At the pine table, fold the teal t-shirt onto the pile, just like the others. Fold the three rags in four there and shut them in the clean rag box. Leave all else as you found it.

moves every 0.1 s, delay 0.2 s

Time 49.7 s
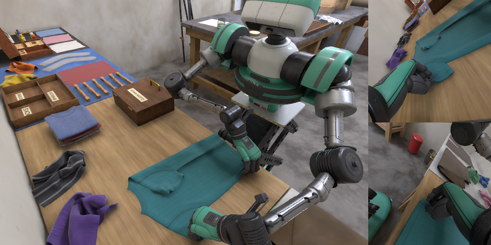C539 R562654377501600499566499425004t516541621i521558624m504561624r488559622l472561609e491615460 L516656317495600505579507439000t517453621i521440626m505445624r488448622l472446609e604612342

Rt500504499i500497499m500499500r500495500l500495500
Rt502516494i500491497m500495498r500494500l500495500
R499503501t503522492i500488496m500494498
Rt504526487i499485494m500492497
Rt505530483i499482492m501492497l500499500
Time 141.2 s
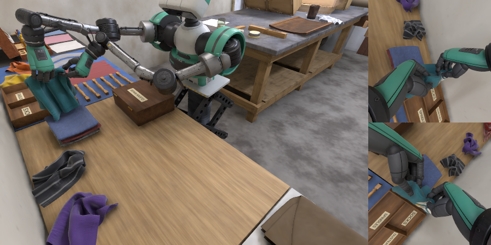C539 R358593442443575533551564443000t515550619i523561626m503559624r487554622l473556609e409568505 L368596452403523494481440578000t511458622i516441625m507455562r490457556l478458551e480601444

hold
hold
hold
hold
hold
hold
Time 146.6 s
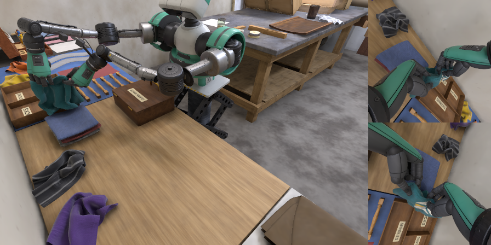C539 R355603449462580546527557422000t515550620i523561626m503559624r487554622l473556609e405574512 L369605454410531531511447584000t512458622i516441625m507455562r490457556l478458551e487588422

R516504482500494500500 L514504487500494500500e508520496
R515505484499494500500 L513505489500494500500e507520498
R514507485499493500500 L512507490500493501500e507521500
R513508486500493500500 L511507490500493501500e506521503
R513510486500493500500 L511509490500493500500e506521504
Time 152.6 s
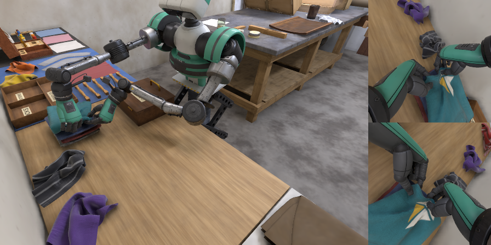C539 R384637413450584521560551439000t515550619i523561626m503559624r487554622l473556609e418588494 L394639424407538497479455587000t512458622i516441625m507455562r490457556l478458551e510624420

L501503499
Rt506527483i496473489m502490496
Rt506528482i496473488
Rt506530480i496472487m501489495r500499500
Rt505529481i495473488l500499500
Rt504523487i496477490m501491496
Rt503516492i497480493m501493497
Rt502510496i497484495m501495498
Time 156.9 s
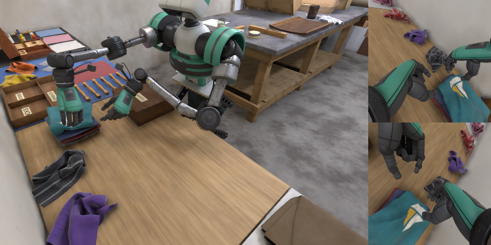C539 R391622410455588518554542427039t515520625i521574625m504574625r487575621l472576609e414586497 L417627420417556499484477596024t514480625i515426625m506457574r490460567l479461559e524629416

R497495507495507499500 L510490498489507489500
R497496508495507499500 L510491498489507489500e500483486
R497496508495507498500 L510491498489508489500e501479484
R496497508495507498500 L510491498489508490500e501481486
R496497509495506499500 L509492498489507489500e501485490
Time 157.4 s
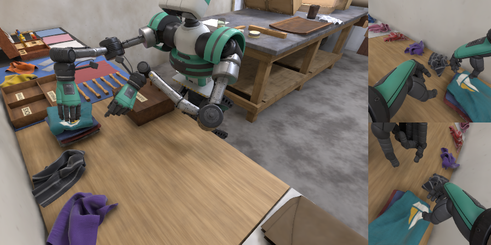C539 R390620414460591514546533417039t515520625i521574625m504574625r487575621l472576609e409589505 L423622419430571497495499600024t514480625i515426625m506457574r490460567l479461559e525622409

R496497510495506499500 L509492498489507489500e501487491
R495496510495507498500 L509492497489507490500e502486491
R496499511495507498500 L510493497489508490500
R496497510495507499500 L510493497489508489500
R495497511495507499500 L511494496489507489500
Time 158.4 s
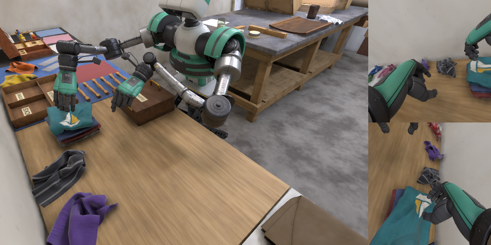C539 R385617424469595505525513404039t515520625i521574625m504574625r487575621l472576609e402596523 L436615415459589480529533590024t514480625i515426625m506457574r490460567l479461559e528607400

R496497515494510497500 L518496491495509492500e524487490
R496497518494511497500 L521496488498510492500
R495497520494512496500 L523496485500511492500
R494497523494513495500 L526496483501511493500
R494497525494513495500 L527497482502511493500
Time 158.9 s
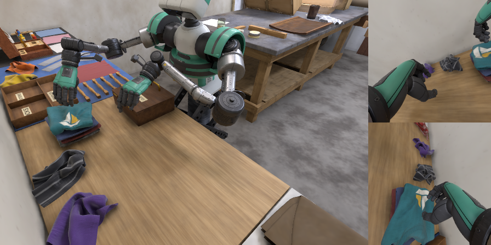C539 R382616432474597500509502400039t515520625i521574625m504574625r487575621l472576609e400599534 L445613410471592475549537579024t514480625i515426625m506457574r490460567l479461559e539601395

R494497528494513496500 L528497480502511493500
R493498529494512496500 L530497478501511493500
R493498530494512495500 L531498477501511493500
R493497528494512495500 L529498479501510494500
R495498523495510496500 L524498483501508495500
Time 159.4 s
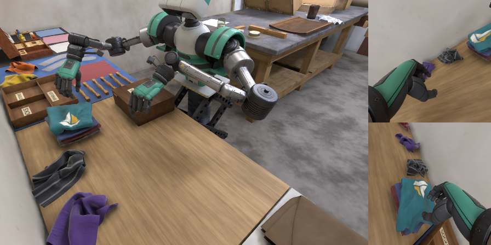C539 R379614445482598494485491402039t515520625i521574625m504574625r487575621l472576609e400601550 L460611401479596482568527568024t514480625i515426625m506457574r490460567l479461559e565593395

R497499516497507498500 L516499488501506496500
R498500508499503499500 L508499493
hold
hold
hold
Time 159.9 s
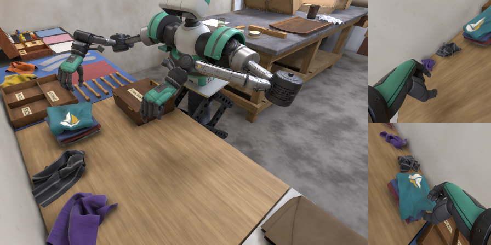C539 R376614455487598488470485406039t515520625i521574625m504574625r487575621l472576609e402600562 L472611393485598486579521558024t514480625i515426625m506457574r490460567l479461559e582584401

hold
hold
L500501500
hold
hold
hold
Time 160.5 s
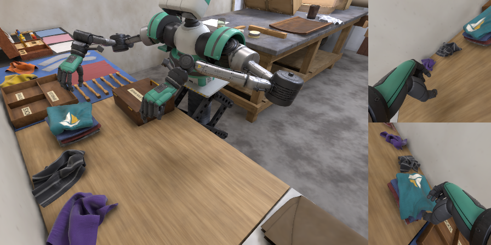C539 R376614455487598489470485406039t515520625i521574625m504574625r487575621l472576609e402600562 L472611393485598486578520559024t514480625i515426625m506457574r490460567l479461559e582584401

Rt502500500i500502500
Rt521505500i501516500m500508502r500502501
Rt544530490i503536495m500526503r499515502l498506499
Rt549551474i504552483m500559491r498537498l494519496
Rt529564459i504546478m501560482r497552486l491533487
Rt494558459i503531478m501547474r496550476l491536479
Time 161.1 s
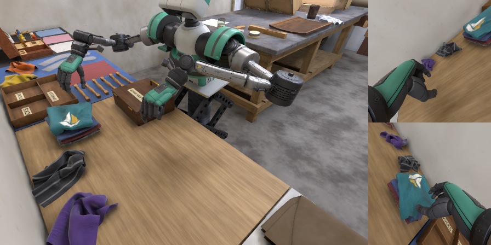C539 R376614455487598489470485406046t550536621i523601623m504594629r487585623l471580609e402600562 L472611393485598486578520559024t514480625i515426625m506457574r490460567l479461559e582584401

Rt488534474l494524482
Rt487515489r499513488
Rt494504498i500502497r500504495l499505495
R500501499500501500500m500501499
R500504495498504501500i500501499
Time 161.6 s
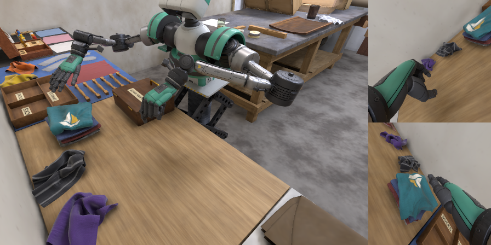C539 R376614455487598489470485406030t559603574i526642598m504653602r482643599l460621587e402600562 L472611393485598486578520559024t514480625i515426625m506457574r490460567l479461559e582584401

R500508490496507502500
R500513485495511503500e501507494
R500516481494514503500
R500517479493515504500
R501517478492515504500
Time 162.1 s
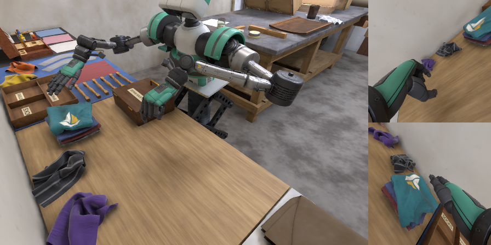C539 R376617451484598485461480410030t556603575i526643597m504654602r482645597l460623585e402603561 L472611393485598486578520559024t514480625i515426625m506457574r490460567l479461559e582584401

R500517478492515505500
R500517479493515505500
R500517479493515504500
R500517479493515504500
R500517479493515504500
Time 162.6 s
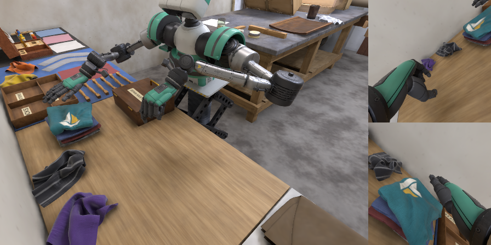C539 R376627438472593478438465430030t556603575i526643597m504654602r483645597l460623585e405612551 L472611393485598486578520559024t514480625i515426625m506457574r490460567l479461559e582584401

R500516480493514504500
R500512483494512504500
R500508489496508503500
R500504495
R500501499500501501500
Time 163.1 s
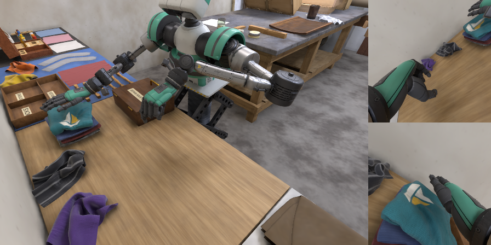C539 R376635428461589475425454452030t556603575i526643597m504653602r483645597l460623585e410621538 L472611393485598486578520559024t514480625i515426625m506457574r490460567l479461559e582584401

hold
hold
Re496494502
Re489484504
Re484476504
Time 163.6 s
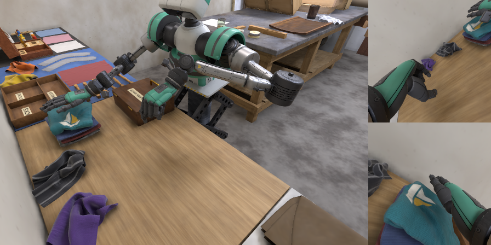C539 R376635427460588476425453454030t556603575i526643597m504653602r483645597l460623585e412622536 L472611393485598486578520559024t514480625i515426625m506457574r490460567l479461559e582584401

R499500502e483473504
Re484471503
Re486471501
Re488471500
R500500501500501499500e490472499
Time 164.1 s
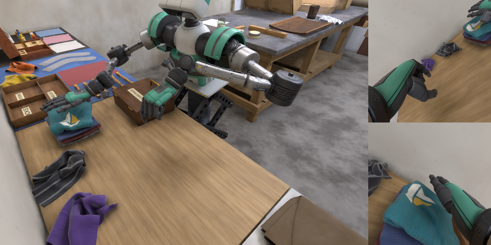C539 R376635427460588475425453453030t556603575i526643597m504653602r483645597l460623585e404611538 L472611393485598486578520559024t514480625i515426625m506457574r490460567l479461559e582584401

R499500501e491473498
Re495482499
hold
hold
hold
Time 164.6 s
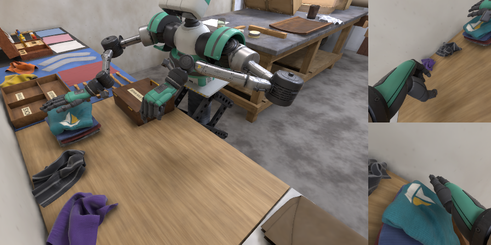C539 R376636427460588476425453454030t556603575i526643597m504653602r483645597l460623585e399597537 L472611393485598486578520559024t514480625i515426625m506457574r490460567l479461559e582584401

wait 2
R501502500
R501504499
R501506499
R501506499
R501505499
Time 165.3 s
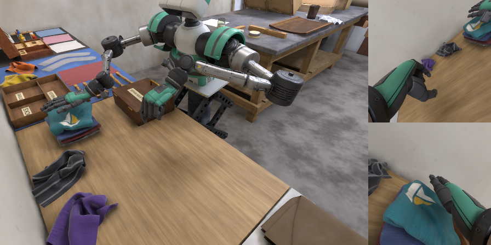C539 R376636427460588476425453454030t556603575i526643597m504653602r483645597l460623585e400597536 L472611393485598486578520559024t514480625i515426625m506457574r490460567l479461559e582584401

R501505499
R501505500
R501505500
R500505499
R501505499
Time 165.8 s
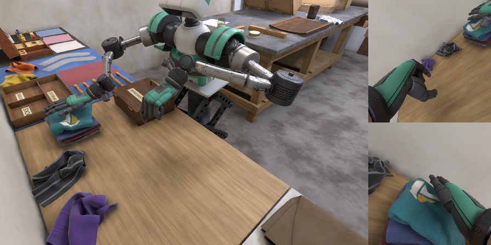C539 R377640427460588476425453454030t556603575i526643597m504653602r483645597l460623585e400599536 L472611393485598486578520559024t514480625i515426625m506457574r490460567l479461559e582584401

R501505499
R501505499499499500500
R501506499
R501505499
R501505499
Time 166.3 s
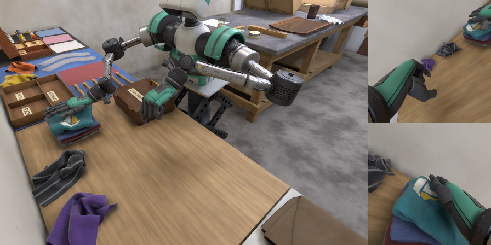C539 R377642426460588475425453454030t556603575i526643597m504653602r483645597l460623585e401600535 L472611393485598486578520559024t514480625i515426625m506457574r490460567l479461559e582584401

R501505499
R501506499
R501506499
R501505500
R501505499e500499498
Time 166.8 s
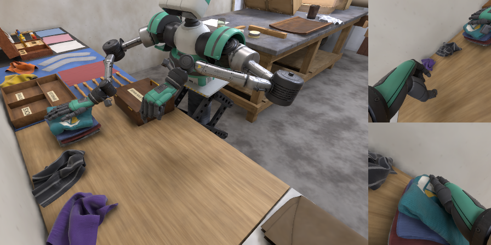C539 R377645425460588475425453454030t556603575i526643597m504653602r483645597l460623585e401602535 L472611393485598486578520559024t514480625i515426625m506457574r490460567l479461559e582584401

R501505499
R501504499
hold
hold
hold
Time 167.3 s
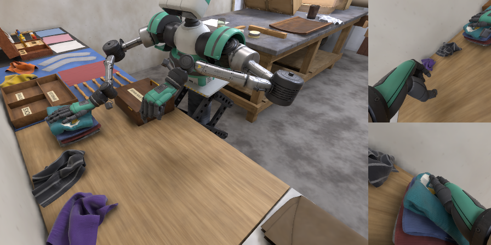C539 R378648425460588475425453454030t556603575i526643597m504653602r483645597l460623585e402602534 L472611393485598486578520559024t514480625i515426625m506457574r490460567l479461559e582584401

hold
R500501500
R500503500
R500504500
R500505500
R500505500
R500505500
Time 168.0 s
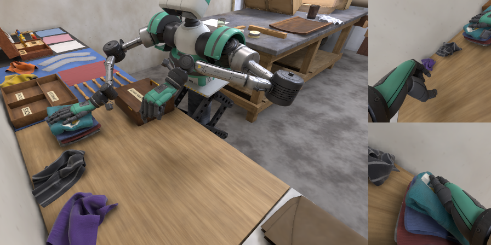C539 R378650425460588475425453454030t556603575i526643597m504653602r483645597l460623585e402603534 L472611393485598486578520559024t514480625i515426625m506457574r490460567l479461559e582584401

R500504501
R500504501
R500505500t500500499
R500505500t500501499
R500504500
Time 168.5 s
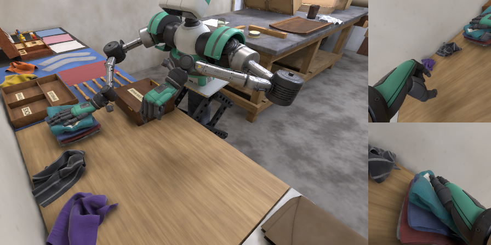C539 R378652425460588475425453454030t556603575i526643597m504653602r483645597l460623585e402604533 L472611393485598486578520559024t514480625i515426625m506457574r490460567l479461559e582584401

R500504501
hold
R500504500t501499501
R500504500
Rl500499501
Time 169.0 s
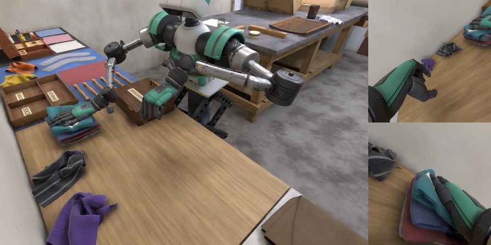C539 R378654425460588475425453454029t556604574i526644596m504654602r483645597l460623585e403605533 L472611393485598486578520559024t514480625i515426625m506457574r490460567l479461559e582584401

Rt500500501
Ri501499501
Rt501499500m500499501r500500501
Rt498500500i500499502
Rt499500500i500499502
Rr500498502
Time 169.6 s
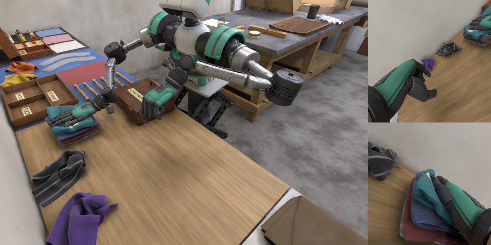C539 R378654425460588474425453454030t556604574i527644596m504653602r482646597l460623585e403605533 L472611393485598486578520559024t514480625i515426625m506457574r490460567l479461559e582584401

Rt501500500
Rr499499501l500500499
Ri500499501r499500500
Ri500499500
hold
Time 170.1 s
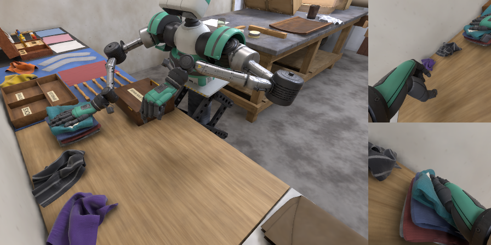C539 R378654425460588474425453454029t555604574i527644597m504653602r482645598l460622585e403605533 L472611393485598486578520559024t514480625i515426625m506457574r490460567l479461559e582584401

Rl500500501
Rt501499501r500499501
hold
hold
Ri500499501
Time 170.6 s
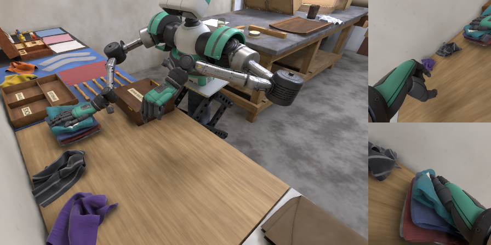C539 R378654425460588474425453454030t556604575i527644596m504653602r482645597l460623585e403605533 L472611393485598486578520559024t514480625i515426625m506457574r490460567l479461559e582584401

hold
Rr500499500
Ri500499502m500500501
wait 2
Rl501499501
Rr500499501
Rt500501500m500499500
hold
Rm500500499r500499502
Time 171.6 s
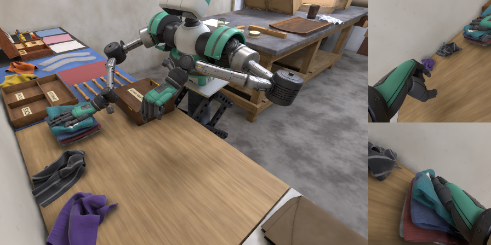C539 R378654425460588474425453454030t556604575i527644597m504654602r482644597l461622586e403605533 L472611393485598486578521559024t514480625i515426625m506457574r490460567l479461559e582584401

R500504501t501499500m500500499l500501500
Rt501500500m500500499r500500501
Rm499500498
Rm499500497l499500500
Rl499501499
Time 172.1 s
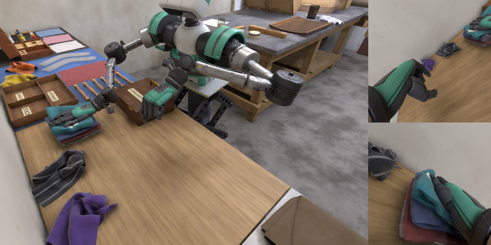C539 R378654425460588474425452454029t556604574i527643597m505652604r482645598l461623585e403605533 L472611393485598486578521559024t514480625i515426625m506457574r490460567l479461559e582584401

Rt500500501m500503493l499501498
Rm500503495
Rt500499501
Rt501499501m500502500l500501498
Rt500500501i500498501m500501501l500501498
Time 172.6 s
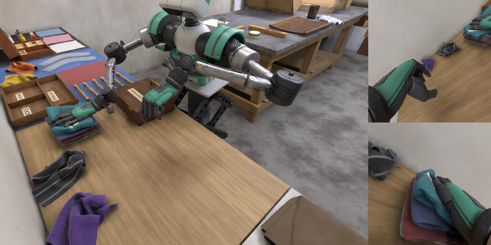C539 R378654425460588474425453454030t556604574i527644597m504655598r482645597l460623585e403605533 L472611393485598486578521559024t514480625i515426625m506457574r490460567l479461559e582584401

Rm500499503l500501498
Rt499500500m500497504l500501497
Rt499501500i500499501l499502496
R500504501501498500500l499503494
R500504501501497500500t501500500i500499502l499503493
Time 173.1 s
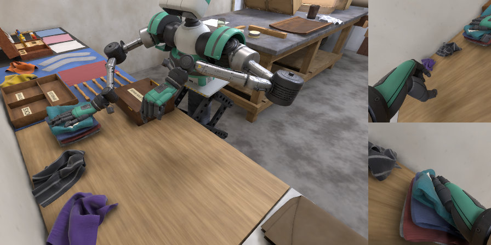C539 R378654425460588474425453454030t555604575i527643597m504655600r482645597l460622586e403605533 L472611393485598486578521559024t514480625i515426625m506457574r490460567l479461559e582584401

R499503501500497500500t501499500l499504493
R500503501500497499500l500502494
R500504502500496499500t497501501l500500501
R500504501500496500500t494502501r500499501l501498504
R500504502500496500500t498501501
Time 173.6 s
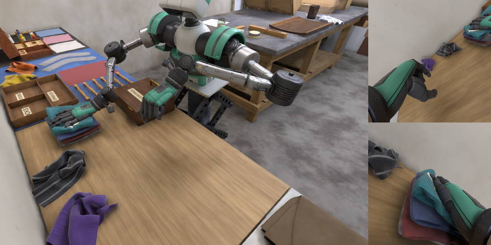C539 R378654425461588473427453451030t557603574i527643597m504654601r482645597l459626579e402605535 L472611393485598486578520559024t514480625i515426625m506457574r490460567l479461559e582584401

Rt498500500l501497504
R499504502501497499500r500499500
R499504502501496499500t496501500l500498503
R500504502500495500500t496501501i501499502
R500504502500496500500t499500501r501499501
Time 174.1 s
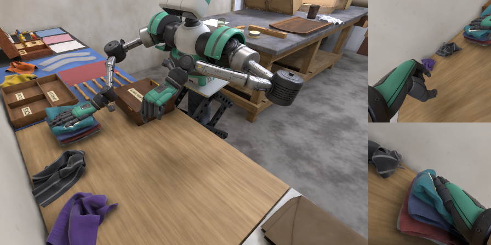C539 R378654425463588471430453447030t555604574i526643597m504654601r482645597l460623584e402604537 L472611393485598486578521559024t514480625i515426625m506457574r490460567l479461559e582584401

R500504501500496499500t502499500
R500504501500496499500t505498500i502500500
R500504501500496500500t506497500
R500504501501496500500i502500499
R500504501t504498500
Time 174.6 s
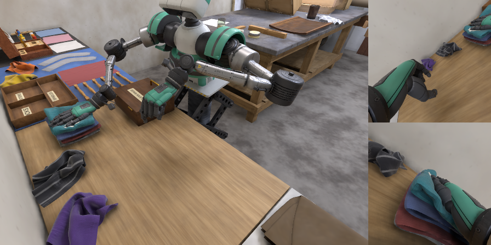C539 R378654426465588468433453443029t553604574i526644597m504654601r482644597l460623585e401603540 L472611393485598486578521559024t514480625i515426625m506457574r490460567l479461559e582584401

Rt502499500i501500499
Rt501500500i501500498r500500501
Ri501500498
Rt500501500i501500498
Ri501501496l501500500
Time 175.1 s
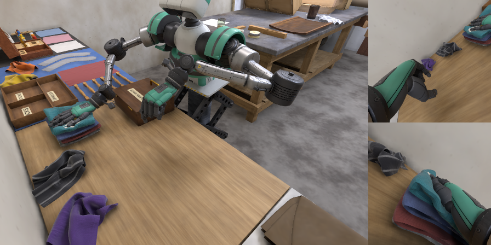C539 R378654426465588468435453441031t557603574i527643597m504654601r483644597l460623585e401603541 L472611393485598486578521559024t514480625i515426625m506457574r490460567l479461559e582584401

Ri501502495
Ri501502495
Rt499500501i500500498
R500497501i499500500m500499501l500499501
R500488500i499498504
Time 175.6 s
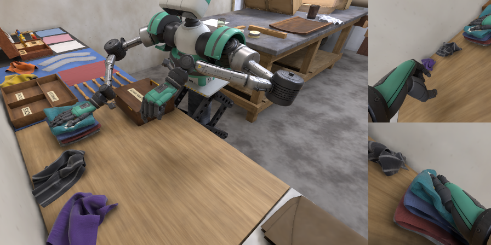C539 R378654426465588468435453440031t557604574i528646592m504654601r482645597l460623585e401603541 L472611393485598486578521559024t514480625i515426625m506457574r490460567l479461559e582584401

R499478500500500499500i499498505
R499469500501500498500t501500500i500499503
R500465502503500496500i500499502r500500499l500501499
R500465504504500495500t499501500e494478503
R500466507505500493500r500501499
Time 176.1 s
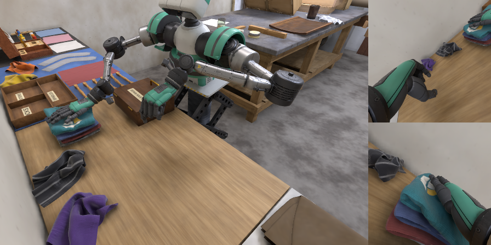C539 R378646426467589469434454440030t557603575i527644596m504653602r482644598l460622586e400600542 L472611393485598486578520559024t514480625i515426625m506457574r490460567l479461559e582584401

R500466511506500493500
R500467515506499493500t496501500
R500469517506500493500t499500500
R501474515505500494500t501500500
R501482511504500496500
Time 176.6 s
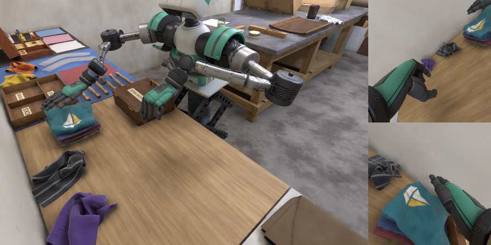C539 R378629431477595478431468436029t555604575i527643597m504653602r482645597l460623585e397589545 L472611393485598486578520559024t514480625i515426625m506457574r490460567l479461559e582584401

R501491506502500498500
R500497502
hold
Rt501500500
hold
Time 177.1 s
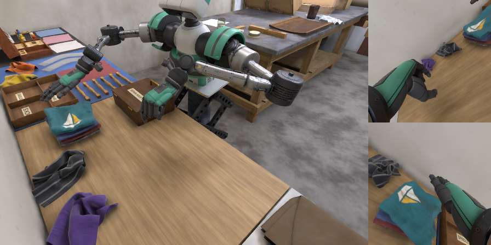C539 R378620436482597483429476434029t556604574i527643597m504653602r482645597l460623585e397585548 L472611393485598486578520559024t514480625i515426625m506457574r490460567l479461559e582584401

Rt510494502i499495505m500498502r500499501
Rt521472518i497486514m500487511r501494506l500499502
Rt515442536i495472522m500476518r503484514l503494507
Rt484418545i496471520m500464518r504477517l507488513
Rt439412531i498481511m500467512r504472516l509486513
Rt444441513i499488505r502480510l507491508
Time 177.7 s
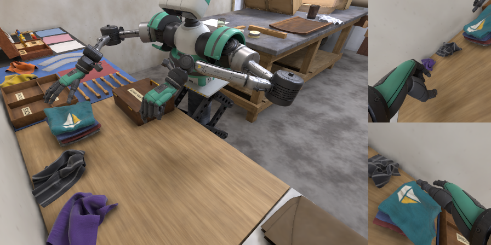C539 R378620436482597483429475434050t577563601i523622616m504634617r484633608l462619590e397585548 L472611393485598486578520559024t514480625i515426625m506457574r490460567l479461559e582584401

Rt468470499m500492501r501487505l504496503
Rt489490497l502496503
R499499501t495499500i500501500m500497500r500495501l502496503
R493500501501500499500t497501500
R486501500502500497500t499501500i500503499m500499500r500499500l501499501
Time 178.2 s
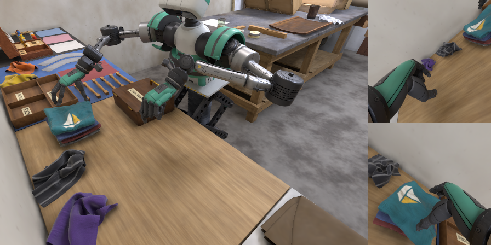C539 R378621436482597483429476434096t517488623i521601626m504606625r487607621l471605602e397585548 L472611393485598486578520559024t514480625i515426625m506457574r490460567l479461559e582584401

R478502500503500496500e499495495
R471502500504501496500t500499500m500501500r500501500l500501500
R468503500504501495500
R468503500504500495500i500501500m500501500r500501500
R468503501504500495500
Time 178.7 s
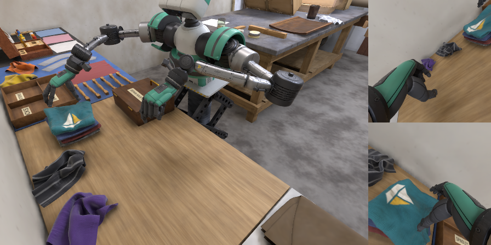C539 R369621437487598488427482434096t515489623i521605625m504605625r487605621l472603603e397584546 L472611393485598486578520559024t514480625i515426625m506457574r490460567l479461559e582584401

R470502501504501496500t500499500i500501500m500501500r500501500l500501500
R475502501503501497500
R482501500502501498500
R491500500501500499500
hold
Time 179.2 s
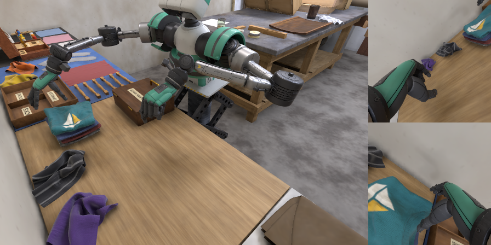C539 R353623437496600496426494433096t515488623i521606624m504606625r487607622l472603603e397583539 L472611393485598486578520559024t514480625i515426625m506457574r490460567l479461559e582584401

hold
hold
R506500502
R513500504501500499500
R520501507
